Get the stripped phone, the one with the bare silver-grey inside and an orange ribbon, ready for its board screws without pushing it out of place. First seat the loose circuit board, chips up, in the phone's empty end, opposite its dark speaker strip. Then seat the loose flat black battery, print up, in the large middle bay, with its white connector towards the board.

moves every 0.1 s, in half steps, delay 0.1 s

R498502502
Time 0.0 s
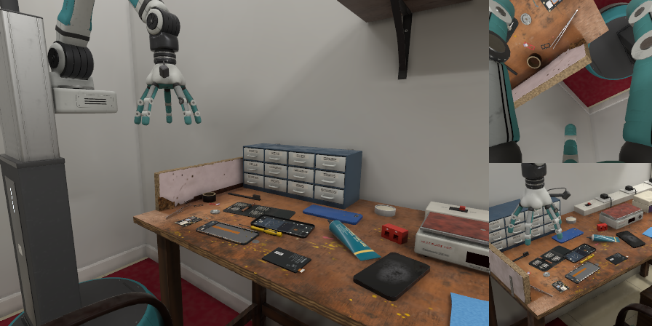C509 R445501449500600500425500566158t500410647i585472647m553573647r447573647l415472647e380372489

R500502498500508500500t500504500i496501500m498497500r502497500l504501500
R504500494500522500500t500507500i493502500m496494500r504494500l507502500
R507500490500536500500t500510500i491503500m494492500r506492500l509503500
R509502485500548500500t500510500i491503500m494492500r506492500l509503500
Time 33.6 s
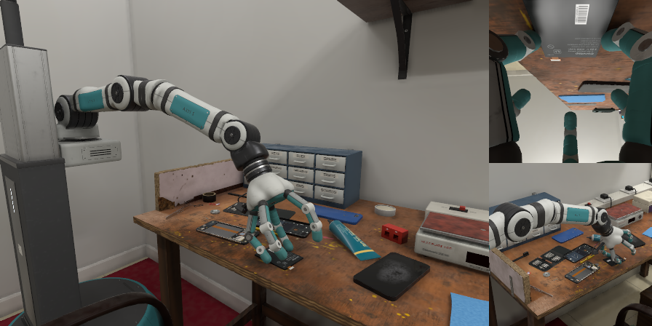C509 R522561378541581457588453494102t500442646i557483647m535548647r465548647l444482647e416483461

Rt500504501i494500500m497495500r503495500l505501500
Rt500504500i494500499m497496499r503496499l505501499
Rt500505500i494500500m497496500r503497500
Ri494500500r502498500l503501500
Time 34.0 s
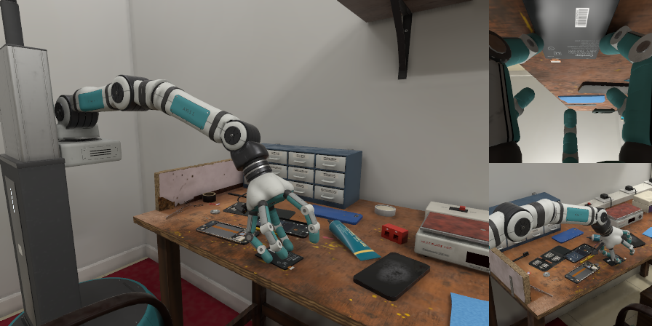C509 R522562378540581457588453494091t500445646i554485646m531543646r469543646l450483646e417483461

hold
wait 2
R500500502
R498494502
R496484504
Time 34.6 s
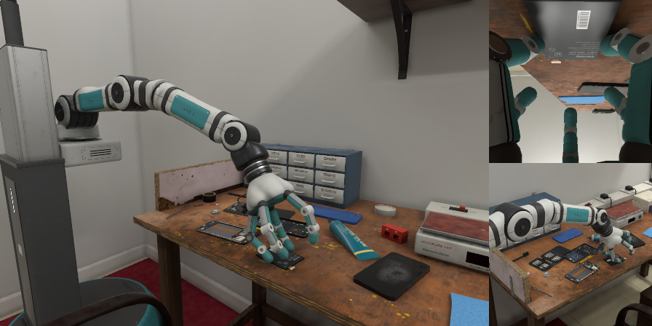C509 R522562378540581457588453494088t500446647i554486647m530541647r470542646l451484647e416482461

R491472511
R483466519
R472468532500496500500
R460472542500494500500
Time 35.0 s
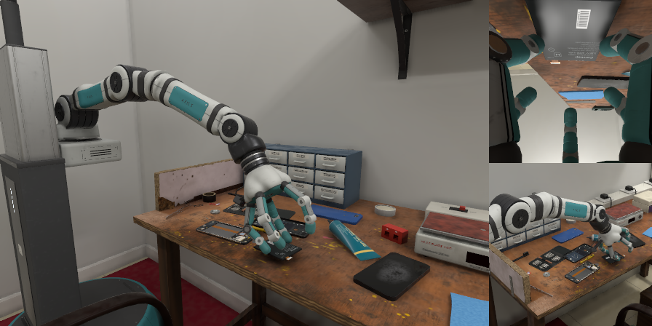C509 R520556381541581457588452494088t500445647i553487647m530541647r470542646l451484647e414469463

R453480553500490500500
R447490559500486500500
R445500561502486500500
R445506561502486500500
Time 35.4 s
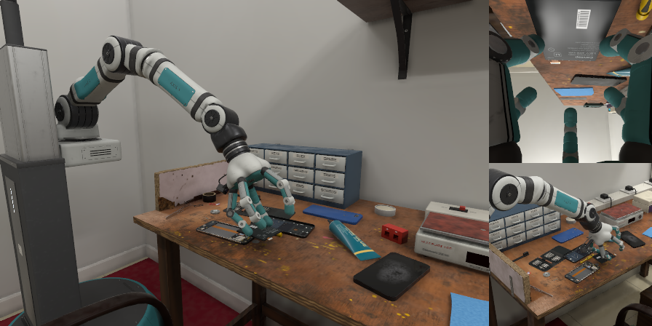C509 R509552393545580461587452502088t500445647i553487647m530541647r470542646l451484647e407450468

R447510559500486502500
R449512557500486502500
R457516550502486500500
R464516542502490500500
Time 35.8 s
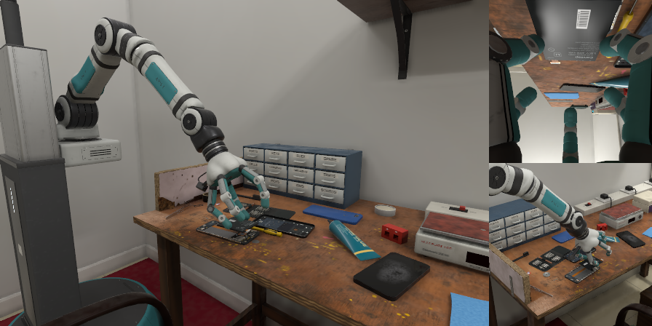C509 R498554406549580466587452511088t500445647i553487647m530541647r470542646l451484647e401440472

R474516529500494502500
R481516521
R489510513
hold
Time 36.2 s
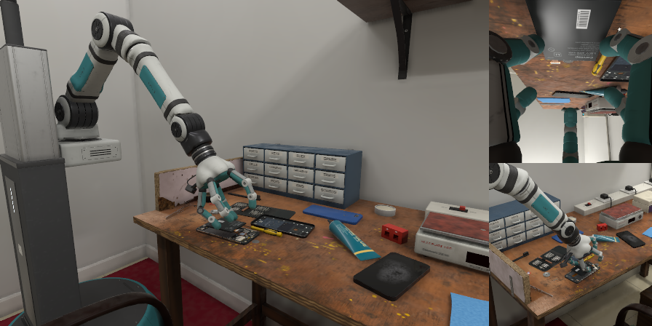C509 R493557412550581468587452514088t500445647i553487647m530541647r470542646l451484647e400438473

hold
hold
R498504502500498498500
R496506502500496498500
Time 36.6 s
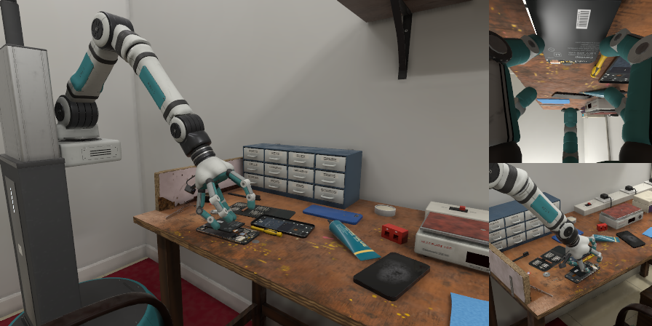C509 R493558412550580468586452515088t500445647i553487647m530541647r470542646l451484647e400438473

R494506500500496498500
R496506500
R496508502498498498500
R496508500
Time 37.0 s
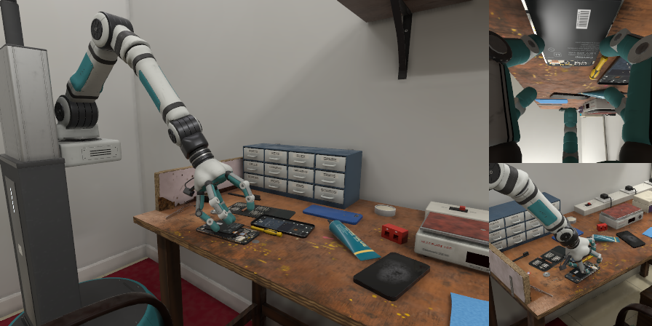C509 R492559412551580469586451517088t500445647i553487647m530541647r470542646l451484647e400438473

R496506500500500498500
hold
hold
hold
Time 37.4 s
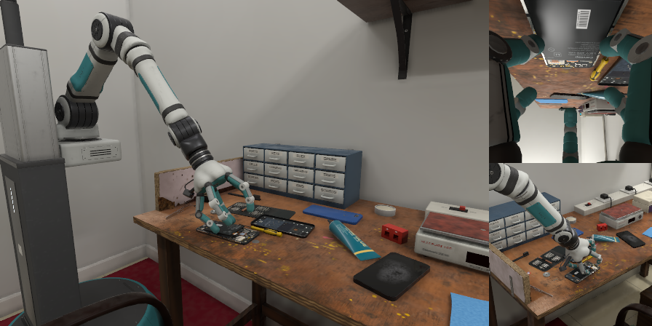C509 R492559412552580468586451517088t500445647i553487647m530541647r470542646l451484647e400438473

hold
R496504504500500498500
R496506504
R494506504500500498500
R492504504500502498500
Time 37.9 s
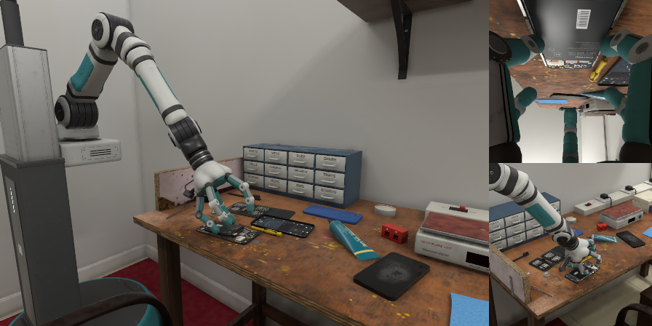C509 R492560413552579468586451516088t500445647i553487647m530541647r470542646l451484647e401438473

Rm500501500
Rt500501500i498497500m502502500r499502500l497499500
Rt500498500i501496500m503505500r497505500l494498500
R498502502
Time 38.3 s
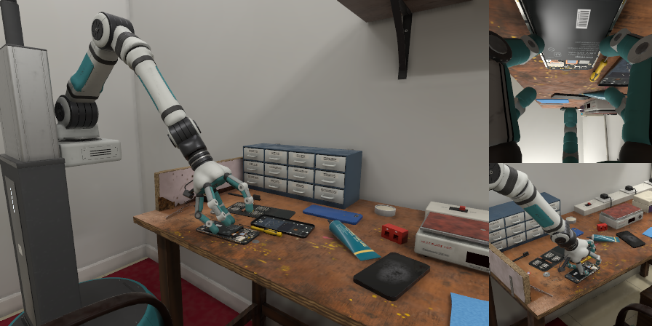C509 R492560413552579468586451516092t500444647i554485647m531543647r469543646l449483647e400438473

Rt500498500i501496500m502503500
hold
R498502500t500495500i503496499m503503500r497503500l496499500
R498500500t500498500i502497499m502502500r498501500l498500500
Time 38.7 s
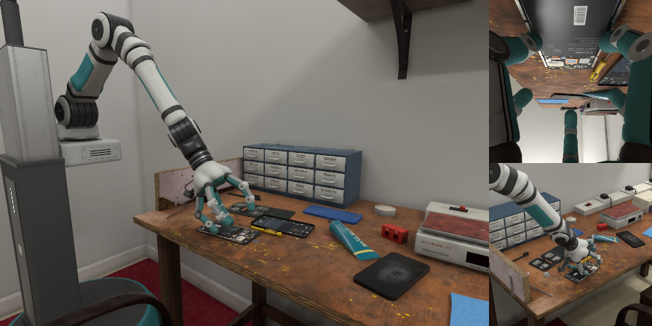C509 R492560413552579468585450516099t500442647i555481647m534546647r467547646l445482647e401438473

R498498500t500496500i504498500m503504500r497504500l496499500
R498496500t500498500i501501500m501502500r499502500l499500500
R498494500t500496500i504500500m503504500r497504500l496498500
R498492500t500502500i498502500m499499500r501498500l502501500
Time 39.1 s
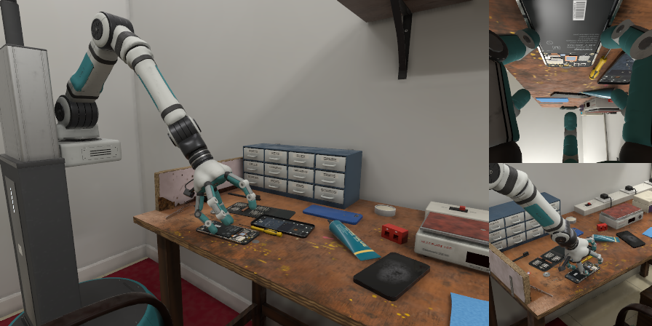C509 R492558413552579468585450516107t500438647i558480646m536550647r464550646l442481647e400438473

R500496502502498500500t500506500i495502500m496495500r504495500l506502500
R500502504502500504500t500510500i491503500m494492500r506491500l510503500
R498504500502500506500t500511500i490504500m493491500r507491500l511503500
R498504500502502508500t500502500i497501500m499498500r502498500l503501500
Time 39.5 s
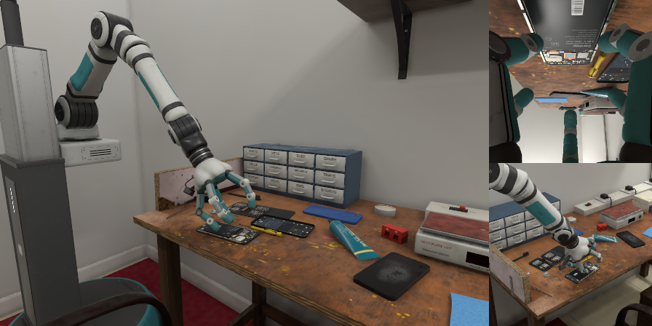C509 R493558413551580470586451516089t500447647i551483646m531543647r469542647l450484647e400438473

R498504500502502508500t500504499i494502499m497495499r503496499l505502499
R498504500504500508500t500502500i498501500m499498500r501498500l502501500
R498504500507500510500t500501500i499500500m500499500r500499500l501500500
R500506500509502514500t500503500i496501500m497496500r503496500l505502500
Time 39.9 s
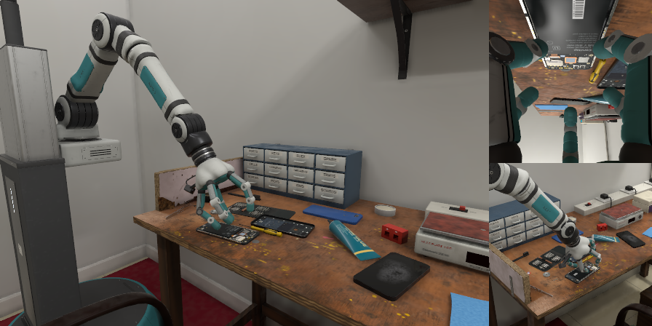C509 R492559413544586473590458513083t500450647i548485646m530540647r471540646l454485646e401439473

R500508500511502515500t500502500i498500500m499498500r501499500l501500500
R500508500511500515500i497501500m498498500r502498500l502501500
R500508500509500516500i500500501m500501500r500501500l499500500
R500508500509500518500m500501500r500500501
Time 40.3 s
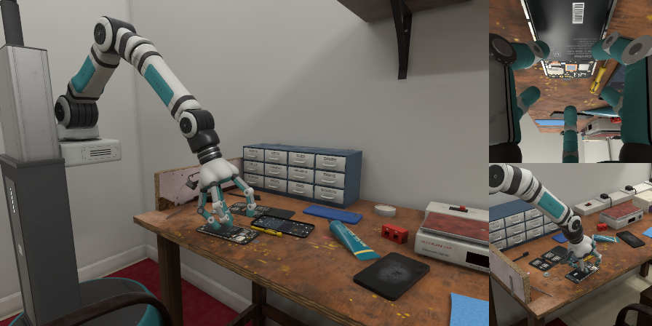C509 R492561413534591479594467510078t500452646i545485646m528538647r473538646l456486646e403442471

R500506500511500515500m500501500
R500506500509500514500i499500500m500499500
R500504500504500508500m500499500
Rr500500499
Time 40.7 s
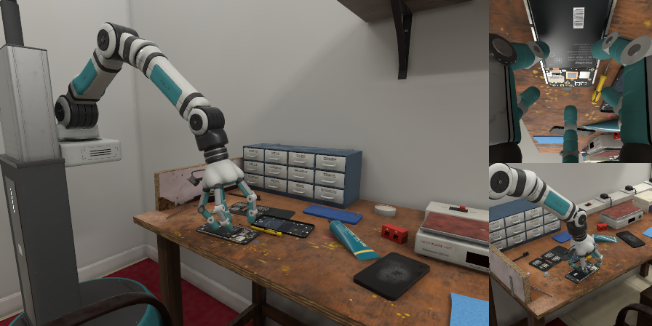C509 R492562413525596485597476508078t500452646i545485647m528538647r472538647l455486646e406446470

R498500502
hold
hold
R500506500
R502510500498498500500
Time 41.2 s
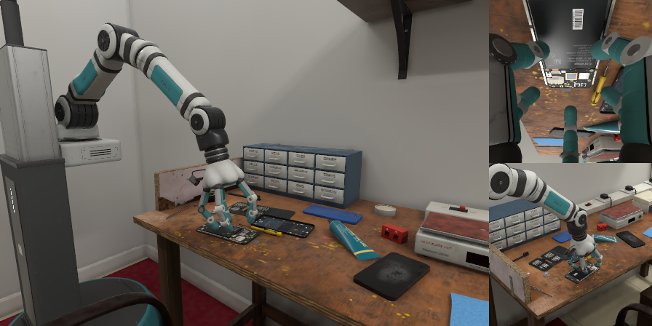C509 R492562413525596485597476508078t500452646i545485647m528538647r472538646l455486646e406447470

R500510500
R500510500
R498510500
R498514502
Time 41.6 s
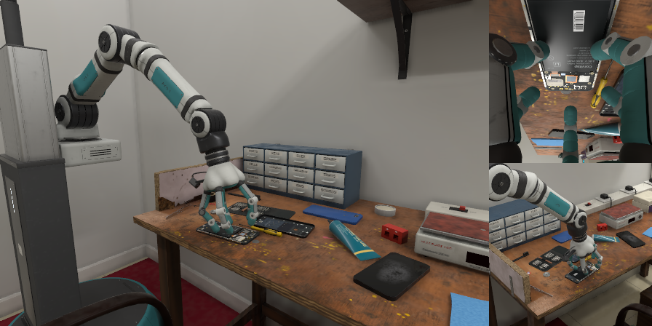C509 R492564413525595484597476509078t500453646i545485647m528538647r472538646l455486646e407448469

R498516502500500500500
R500520502i501499500
R500522502
R498524502t500499501
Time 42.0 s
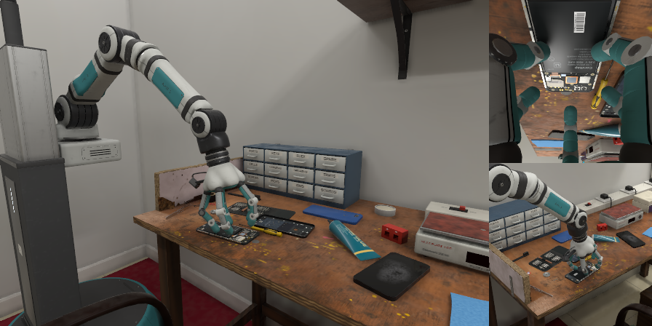C509 R492564412524596484597477509078t500454646i545487646m528538647r472538646l455486646e407448469

hold
Ri501497501
Rt500497502
Ri501496502
Rt500496502
R500520502i502495502
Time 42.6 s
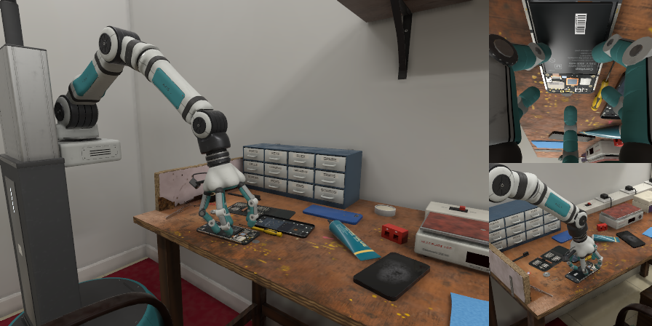C509 R492564412524596484597477509077t500455646i544488646m528538647r472538646l455486646e407449469

R500514502t500495502
R498506502i502495501
R498496502i502495501
R496488502500500498500t500494500i504495500m501502500r499501500l498499500
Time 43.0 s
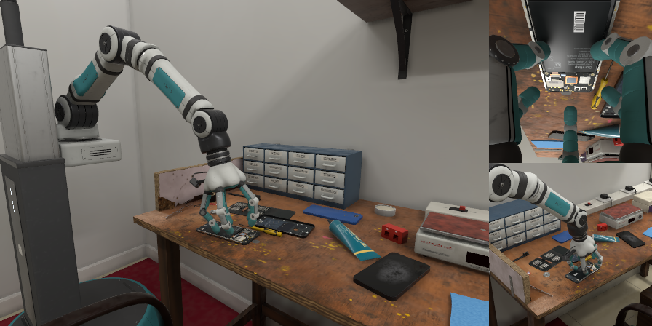C509 R493563412524596484597477509079t500452648i545483647m528538647r472538646l455486646e407448469

R492474504502500502500t500492499i506498500m503504500r497504500l495498500
R488464507506500508500t500493499i507500499m505507500r495507500l492497500
R483460511511502515500t500493499i509500499m506509500r494509500l490497500
R475462517513502521500t500492499i510499499m507509500r493509500l489497500
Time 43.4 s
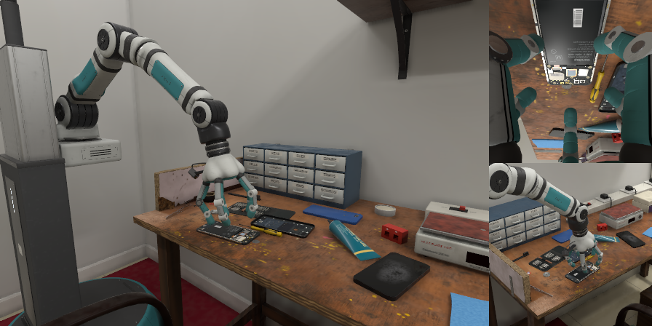C509 R490556414518598489598483507095t500443647i553482647m532544647r468544646l448483646e405445470

R471466520513500523500t500491500i510498500m507509500r493509500l489496500
R471472518513500521500t500490500i511497500m507509500r493509500l489496500
R475480515511502517500t500489500i511497500m507510500r493510500l489496500
R483488511509502512500t500489500i511496500m507510500r493510500l489497500
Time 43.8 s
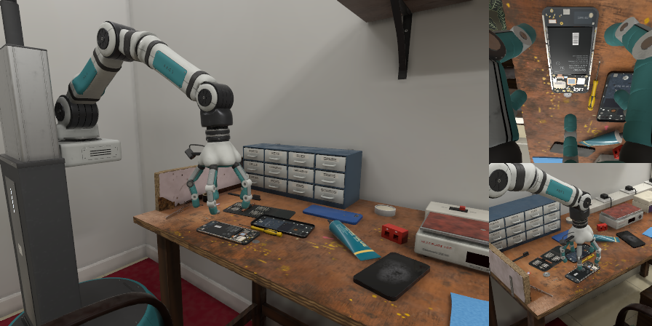C509 R484550418503600498600498505121t500431647i566479647m541555647r460556647l435479647e405445471

R492494506t500489500i511496500m507510500r493509500l489497500
Rt500488500i511496500m506509500r493509500l489497500
R498502502t500488500i511497500m506509500r493509500l489496500
Rt500490500i510497500m506508500r494508500l490497500
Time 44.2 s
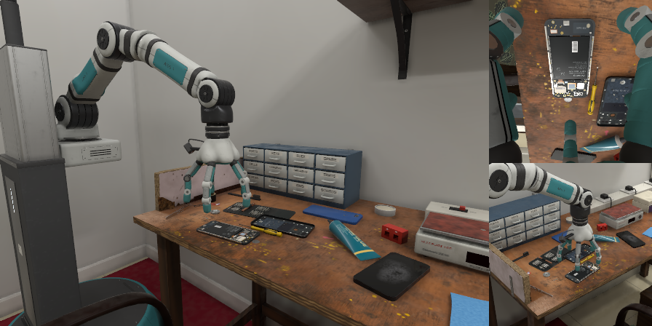C509 R483549419500600500600500505152t500415647i580474647m549568647r451568647l420474647e405445470

Rt500495500l494498500
Ri502499500
hold
hold
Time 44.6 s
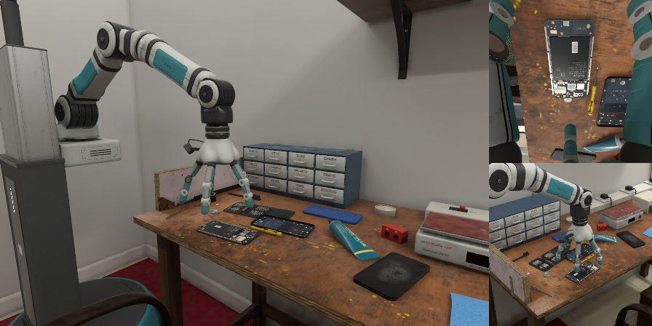C509 R483549419500600500600500505158t500410647i586472647m553573647r447573647l414472647e405445470

hold
hold
hold
hold
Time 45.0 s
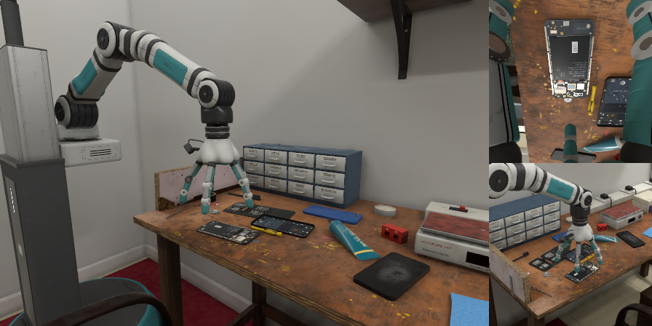C509 R483549419500600500600500505158t500410647i585472647m553573647r447573647l414472647e405445470

hold
hold
hold
hold
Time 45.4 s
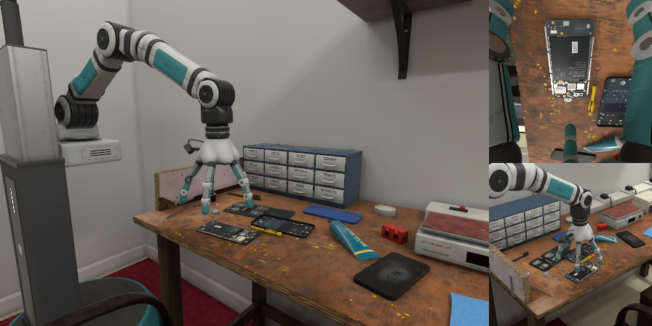C509 R483549419500600500600500505158t500410647i585472647m553573647r447573647l414472647e405445470

done
